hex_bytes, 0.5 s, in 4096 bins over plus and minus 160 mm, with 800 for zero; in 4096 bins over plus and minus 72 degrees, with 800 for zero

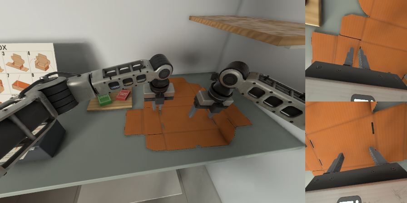R 201 359 343, -13 97 19, 99 11 10, 78. L 21 355 385, -2 98 21, 100 -1 10, 16. Base. Head 6 40. Camera 393, 0 64 77, 100 0 0

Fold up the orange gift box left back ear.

8756BA94D7627FA7DE277A5D43F90E7FB802800FFF800800800800800
